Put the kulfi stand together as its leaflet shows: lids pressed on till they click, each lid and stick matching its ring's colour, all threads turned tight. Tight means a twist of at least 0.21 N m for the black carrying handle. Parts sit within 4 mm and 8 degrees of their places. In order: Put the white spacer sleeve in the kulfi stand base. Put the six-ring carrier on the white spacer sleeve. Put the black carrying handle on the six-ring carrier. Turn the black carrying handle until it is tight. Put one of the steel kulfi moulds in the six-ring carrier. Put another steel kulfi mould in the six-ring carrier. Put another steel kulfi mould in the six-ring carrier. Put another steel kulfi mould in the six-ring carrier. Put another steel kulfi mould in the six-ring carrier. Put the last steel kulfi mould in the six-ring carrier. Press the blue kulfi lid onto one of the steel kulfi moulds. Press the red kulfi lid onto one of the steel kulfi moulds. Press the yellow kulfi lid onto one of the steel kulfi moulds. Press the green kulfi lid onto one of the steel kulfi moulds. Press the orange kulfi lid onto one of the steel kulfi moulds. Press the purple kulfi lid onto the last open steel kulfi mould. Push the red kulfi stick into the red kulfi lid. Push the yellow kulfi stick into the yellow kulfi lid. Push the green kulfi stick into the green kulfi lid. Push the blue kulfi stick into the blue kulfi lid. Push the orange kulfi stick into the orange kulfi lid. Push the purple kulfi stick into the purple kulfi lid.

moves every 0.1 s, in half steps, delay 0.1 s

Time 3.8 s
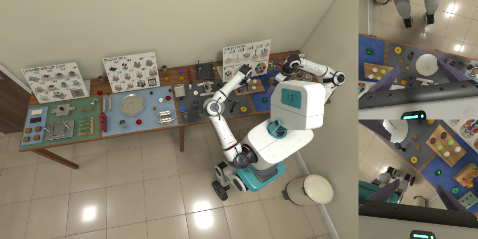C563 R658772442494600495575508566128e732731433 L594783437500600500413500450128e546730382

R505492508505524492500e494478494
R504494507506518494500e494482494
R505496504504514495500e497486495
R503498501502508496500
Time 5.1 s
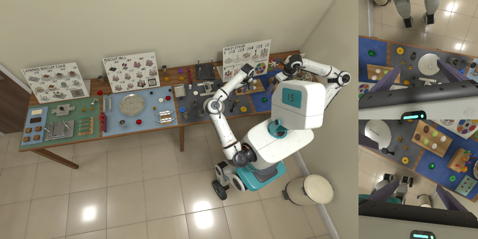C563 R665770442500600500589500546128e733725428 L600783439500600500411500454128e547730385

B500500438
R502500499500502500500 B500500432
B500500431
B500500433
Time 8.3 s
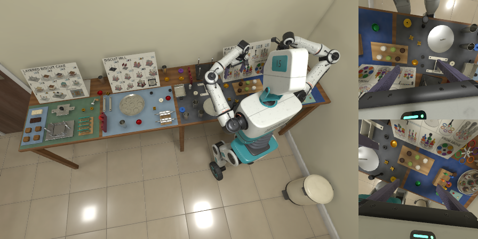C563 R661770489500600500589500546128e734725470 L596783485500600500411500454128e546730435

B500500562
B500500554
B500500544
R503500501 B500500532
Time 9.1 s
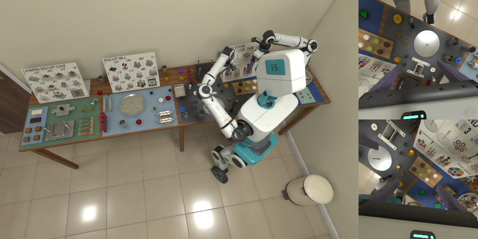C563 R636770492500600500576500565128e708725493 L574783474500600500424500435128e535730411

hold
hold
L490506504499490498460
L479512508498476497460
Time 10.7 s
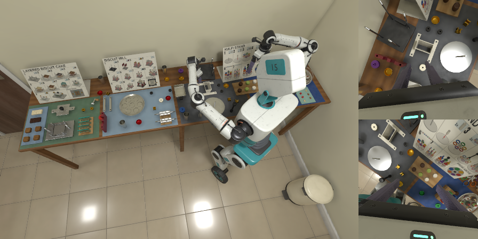C563 R637770492500600500576500565128e709725493 L531809496522595523573500432048e525750407

L442558531510438494500
L459564521508458497500
L480554513504478500500
L492538505
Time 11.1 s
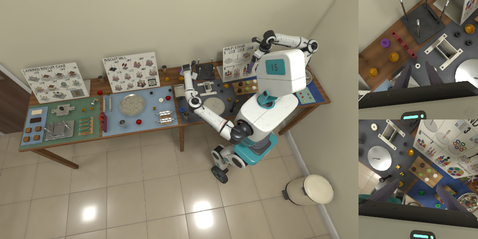C563 R637770492500600500576500565128e709725493 L522821501516593534592499460048e523755404

L499522503
L500514500501500502500
hold
hold
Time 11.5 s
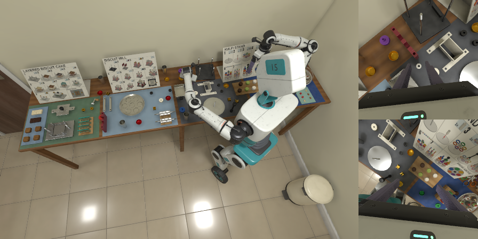C563 R637770492500600500576500565128e709725493 L521825502515593535592500461048e522758404

L500500500
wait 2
L501518502
L501536502
L501550502
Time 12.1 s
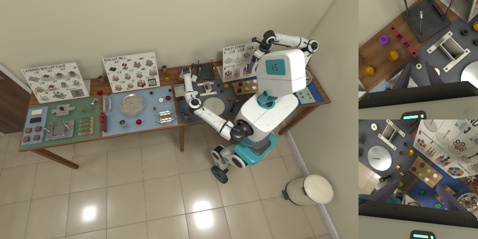C563 R637770492500600500576500565128e709725493 L521829502515593535592500461048e523760404

L500554500
L502544499
L500526500
L500512500
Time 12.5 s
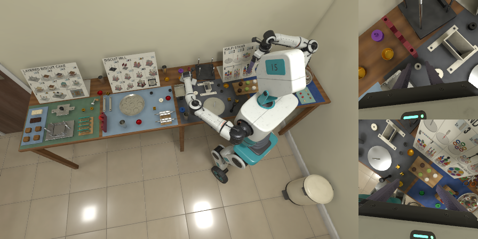C563 R637770492500600500576500565128e709725493 L521838502515593535592500461048e524765405

hold
hold
L498498501500500500460
L498498501500500500460
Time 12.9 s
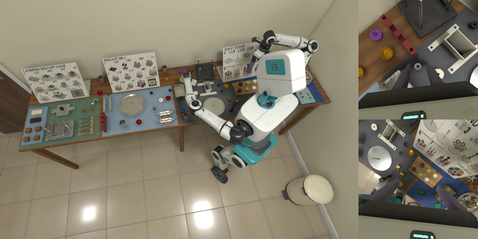C563 R637770492500600500576500565128e709725493 L521839502514593535592500461048e524765405

L500500500500500500460
hold
hold
L500500500500500500469
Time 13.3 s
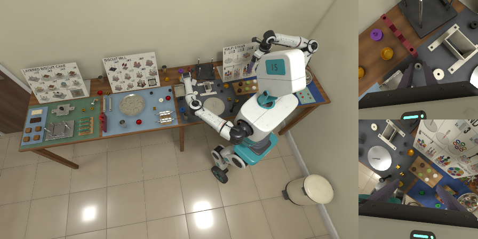C563 R637770492500600500576500565128e709725493 L521839502514593535592500461022e524765405

hold
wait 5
L500484500
L502462499
L506432494
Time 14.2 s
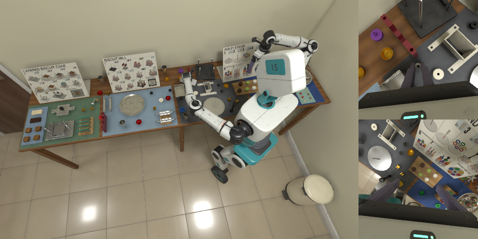C563 R637771492500600500576500565128e709725493 L521836502514593535592500461020e523763405

L515410486499502498500
Re500500500 L534398467499506498500e468438463
L554404447499510498500
L574430426500512500500
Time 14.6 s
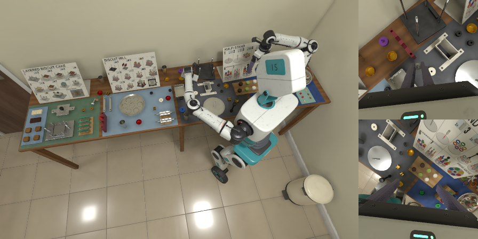C563 R637771492500600500576500565128e709725493 L525819498515593535591500460020e519754400

L590458413499514498500
L597480406498516497500
L598492404496516498500
L598498404497516499500
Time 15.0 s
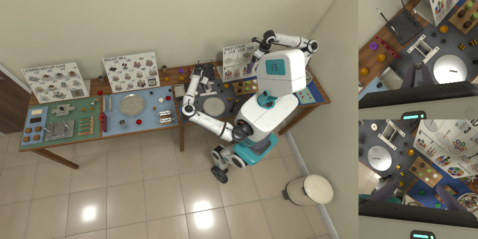C563 R637770492500600500576500565128e709725493 L546808478518592533586501450020e509746382

L597500406499516498500e487488461
L590502413498514497500
L577506426497512499500
L549518453497508499500
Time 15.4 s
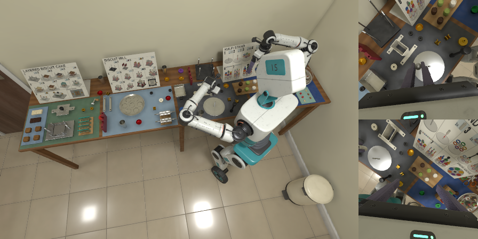C563 R637771492500600500576500565128e708725493 L564808460521592531581501442020e507744376

L522528479499504498500
L507526493
L502516499
hold
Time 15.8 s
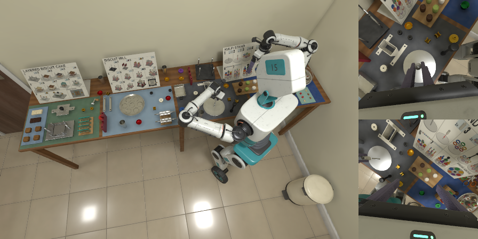C563 R637770492500600500576500565128e708725493 L570813453523593530579500439020e507746375

hold
hold
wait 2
L501512502
L499524503
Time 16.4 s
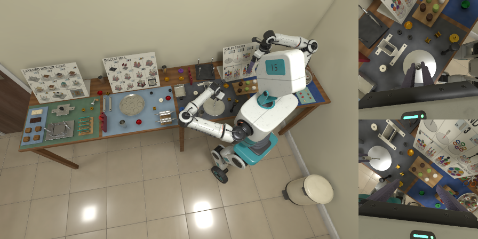C563 R637770492500600500576500565128e708725493 L570813453523593530579500439020e507747376

L499524503
L500520500
L500520500
L500522500
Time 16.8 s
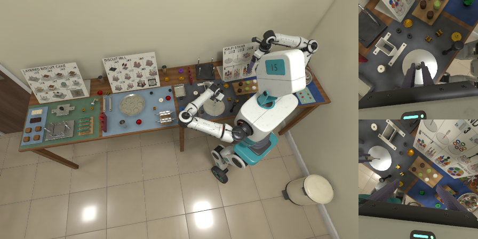C563 R637770492500600500576500565128e708725493 L570818454523593530579500439020e507750376

L500532500
L500542500
L500548500e499520503
L500548500e500516504
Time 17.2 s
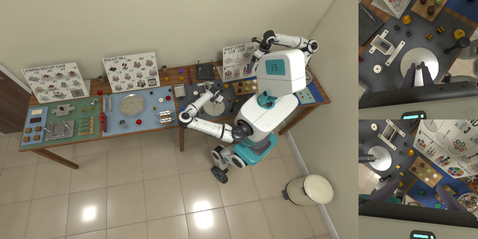C563 R637770492500600500576500565128e708725493 L570825454523593530579500439020e507753377

L500546500
L500540500
L500528500
L500518500
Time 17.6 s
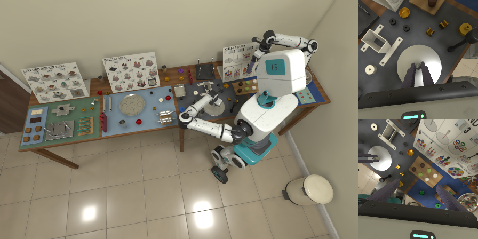C563 R637771492500600500576500565128e709725493 L570835454523593530579500439020e507757378

hold
hold
hold
L500500500
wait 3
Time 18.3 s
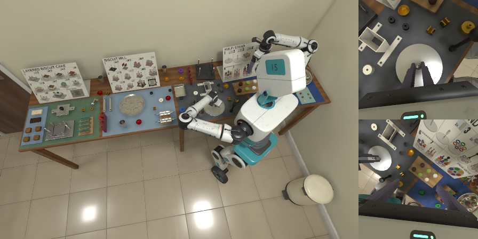C563 R637771492500600500576500565128e709725493 L570837454523593530579500439020e507758378

R507500512500494500460 L500500500500500500516
R517498527500488500460 L500498500
R531498549500478500460 L500486500
R541498569500468500460 L500466500
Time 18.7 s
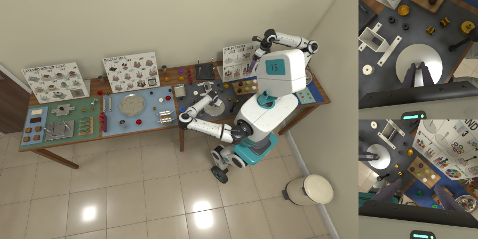C563 R639770496500600500572500570105e710727493 L570836454523593530579500439020e507758378

R554496587500458500460 L500436500
R566496598502452499460 L493412497
R573496603502450499500e522518491 L466406479500492500500
R578496602502448499500e519504488 L434418459499480498500
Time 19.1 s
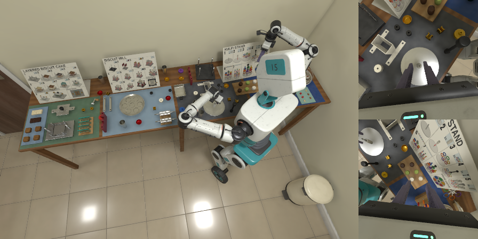C563 R654770519499600499541501591048e716735492 L567818452522593531581501441036e506749372

R582494597503448498500e518498487 L407446442499472498500
R584494594503448498500e511490488 L391474434498468501500
R589494590502446499500e505488492 L386486430498466501500
R594494587503446498500e501490494 L385488428497466499500
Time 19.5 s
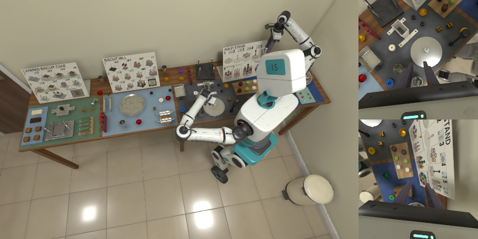C563 R673768539499600499502501600048e719734489 L544810438515592535592500461036e504747346

R600494581503446498500 L384488426497466499500
R603494575503448498500 L383488429498466501500
R608496567503448498500 L394490436498470501500
R610498563503448498500 L409492444498474501500
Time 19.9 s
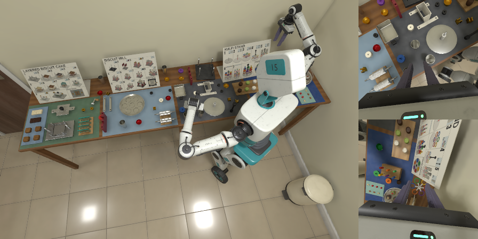C563 R693768553499600499467501594048e717732490 L523807425507593537598500482036e507750328

R606516557502452496500 L434494459498480501500
R596536548502458496500 L458496474500488500500
R575556538502468496500 L481500488498494501500
R550568528503478498500
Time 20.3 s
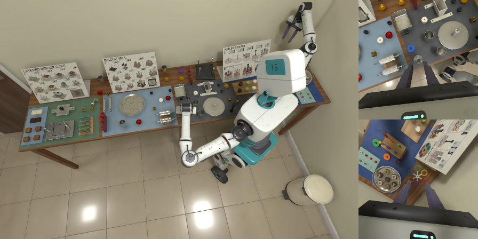C563 R716775565499600499435500576048e710732494 L510806417502593538600499495036e512752317

R530578519503486498500
R518584510501492497500
R509584506
R503584505 L498500501
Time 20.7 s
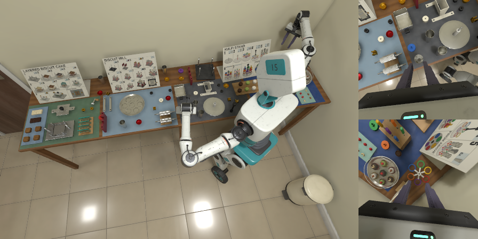C563 R721793567501600499430501571048e715740494 L510806417502593537600500495036e512752317

R501586502503500501500
R500586500
R500586500
R500586500
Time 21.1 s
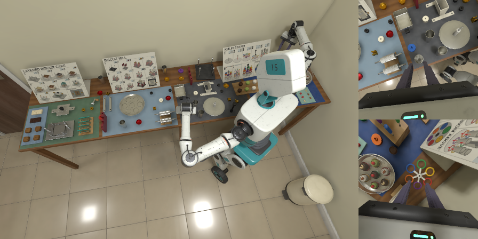C563 R721810567501600500430500571048e719746492 L510806417502593537600500495036e511752317

R500584500
R500578500
R500560500
R501538502
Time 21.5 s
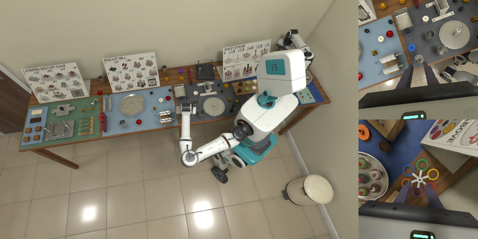C563 R721829567501600500430500571048e719751493 L510806417502593537600500495036e511752317

R501522502e499512503
R500514500e499510503
Re500504500 Le499496498
hold
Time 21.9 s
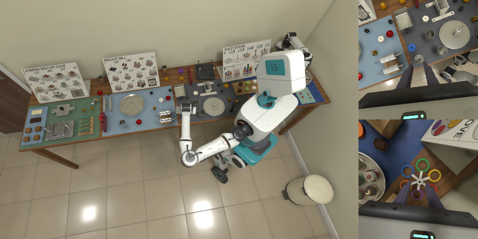C563 R721833567500600500430500571048e719753493 L510806417502593537600500495036e511752317

hold
hold
hold
R497512502
R494524501
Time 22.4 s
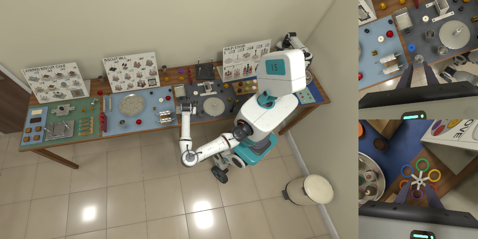C563 R721833567500600500430500571048e718753493 L510806417502593537600500495036e512751317

R494532501
R494536501
R498528501
R500518500
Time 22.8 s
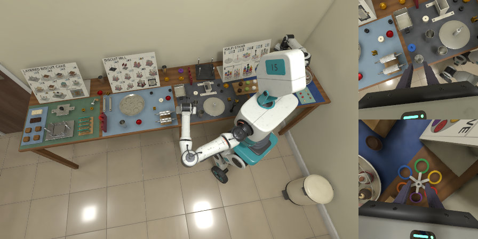C563 R720840567500600500430500571048e716755495 L510806417502593537600500495036e512751317

hold
R500502500
R500500500500500500460
R500500500500500500460
R500500500500500500460
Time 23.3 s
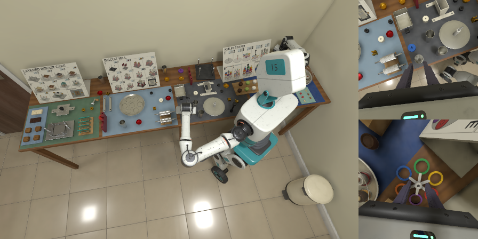C563 R720842568500600500430500571048e716755495 L510806417502593537600500495036e512751317

hold
R500500500500500500471
hold
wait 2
R497486499
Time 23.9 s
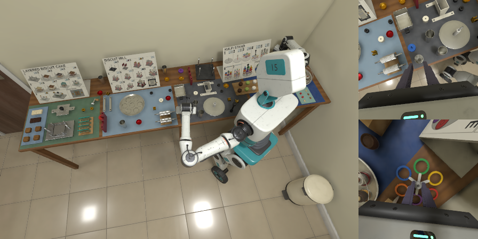C563 R720842568500600500430500571022e716755495 L510806417502593537600500495036e512751317

R494466499
R493440497
R493418493
R494400490
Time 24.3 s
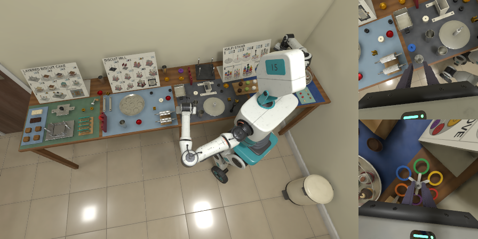C563 R719834567500600501430500571022e719753493 L510806417502593537600500495036e512751317

R499388487
R501382483498502501500
R500380481497504499500
R495380477497506499500
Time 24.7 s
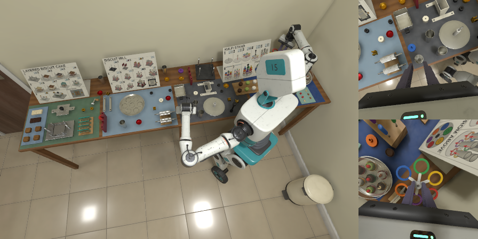C563 R718810565500600501430499572022e723750489 L510806417502593537600500495036e511751317

R489386474497506499500
R485414476499508498500
R484442482499508498500
R483454484498508501500
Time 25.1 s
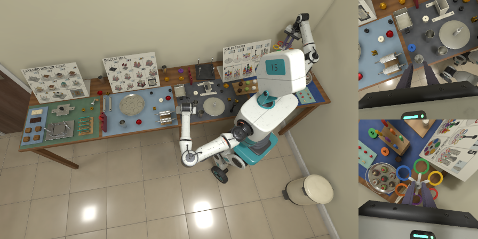C563 R716785559500600501435500576022e722746489 L510806417502593537600500495036e511751317

R482456483498506501500e500472496
R465458477500512500500e508462486
R428462464500520500500e510466482
R399474452500526500500e507480489
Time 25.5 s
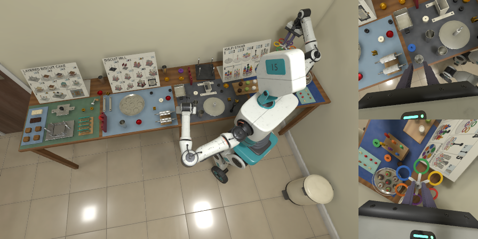C563 R711777556500600500440500580022e723741488 L510806417502593537600500495036e511751317

R385488451498528501500e497492499
R381500449498530504500e489502512
R382506444498530504500e489504512
R387512436499530503500
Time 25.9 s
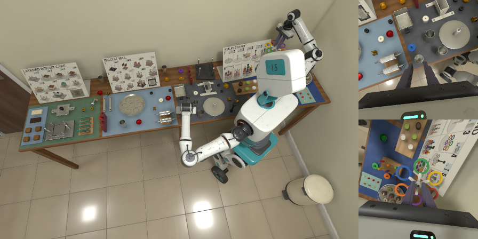C563 R687774545501600501458500591022e723739488 L510806417502593537600500495036e511751317

R388516426499532503500
R390520418499534503500
R392524414498534504500
R395528410498532504500e473470510
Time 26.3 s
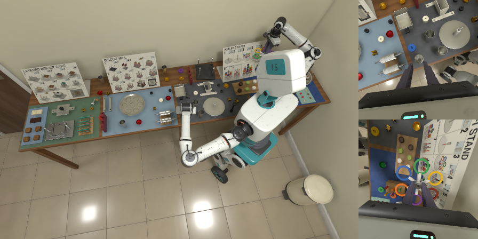C563 R660778527502600501484499599022e719736490 L510806417502593537600500495036e511751317

R396528409498532504500e464460511
R396526409499534503500e455456514
R396526409499534503500e440450516
R395526410498534504500e425448516
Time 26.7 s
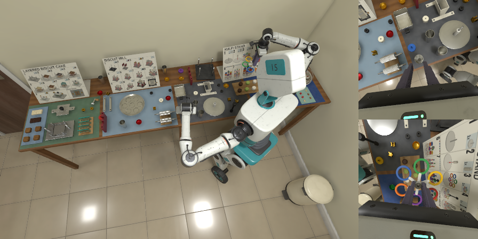C563 R641783510501600501507499600022e712729492 L510806417502593537600500495036e511751317

R394526408498534504500e413446512
R394528408498532504500e400446506
R394528408499532503500e390450500
R395526407499532503500e381456494
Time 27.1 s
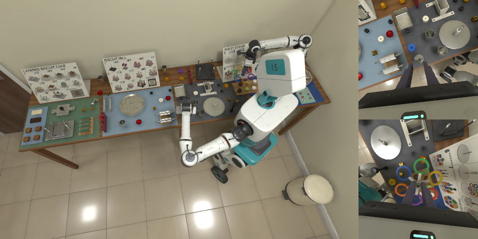C563 R616790489502600501535499594022e685713495 L510806417502593537600500495036e511751317

R394526406498532504500e377462485
R392528407498534504500e374472475
R394530408498534504500e372482464
R398536412498530504500e379494460
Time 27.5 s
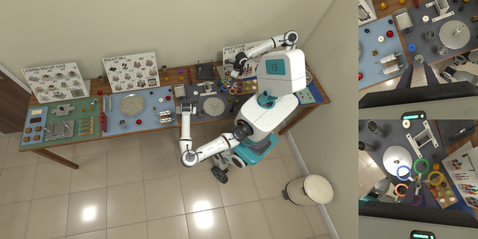C563 R596795472502600501555498583022e664707491 L510806417502593537600500495036e511751317

R407546426498526504500e389508461
R422558443498522504500
R437568459498516504500
R453564473498510504500
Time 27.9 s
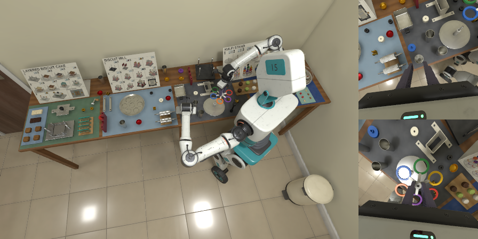C563 R576807456502600501573498569022e635709481 L510806417502593537600500495036e511751317

R469550484498506504500
R480532491499504503500
R492518495
R498510497
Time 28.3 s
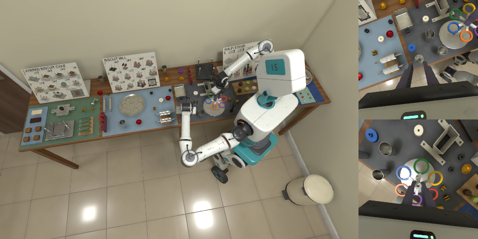C563 R570817453500600500576500565022e629713480 L510806417502593537600500495036e511751317

R499506498
hold
hold
hold
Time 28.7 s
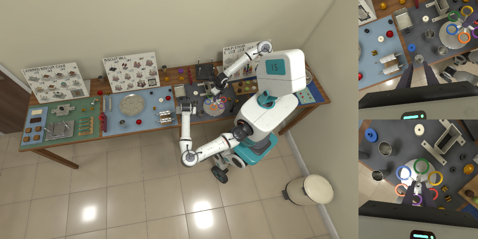C563 R570818453500600500576500565022e629714480 L510806417502593537600500495036e512751317

hold
R501508502
R501518502
R501520502
R498520501
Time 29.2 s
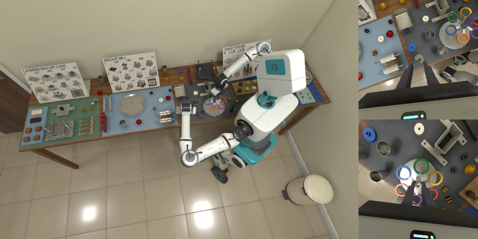C563 R570821453500600500576500565022e628715480 L510806417502593537600500495036e512751317

R500530500
R500540500
R500534500
R499520498
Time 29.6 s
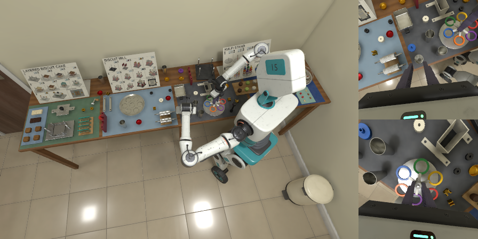C563 R570828453500600500576500565022e625719481 L510806417502593537600500495036e512751317

R500508500
hold
hold
R500502500500500500516 L515500505500500500522
R500500500 L534498509497500499500
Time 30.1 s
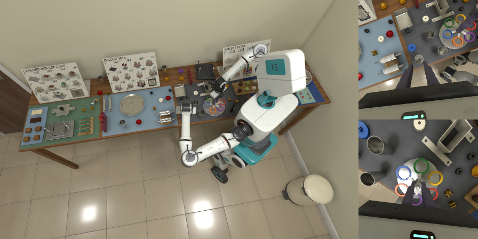C563 R570829453500600500576500565022e625719481 L510806417502593537600500495036e512751317

R500488500 L562496516493500500500
R501470502 L585496523489498502500
R508444509 L605496529487498501500e472468583
R519426519 L619494532486500500500e473460609
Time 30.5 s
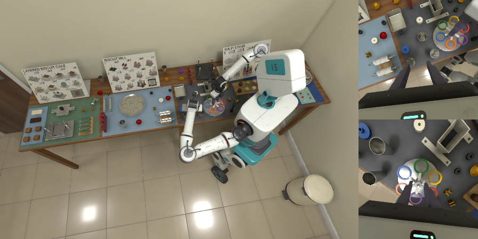C563 R570825453500600500576500565038e628716481 L525805421501595532600500496058e507747330

R545438545 L624494533486500500500e480454623
R570460572 L624494533486498500500
R586478588 L626494532486498500500
R587488590e605494540 L627494534487498498500
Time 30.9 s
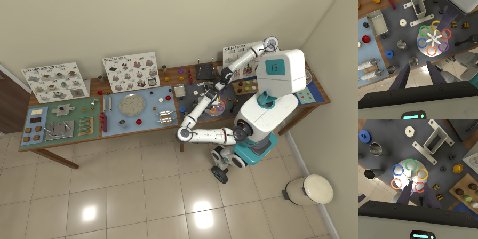C563 R579813463500600500576500565038e641711486 L549804427500598522600501497058e504739352

R587492590e610516544 L626496532486498497500
R587490590e618548554 L624494533485500498500
R589492590e620558545 L625492535486500500500
R589492590e616556527 L624494533487498498500
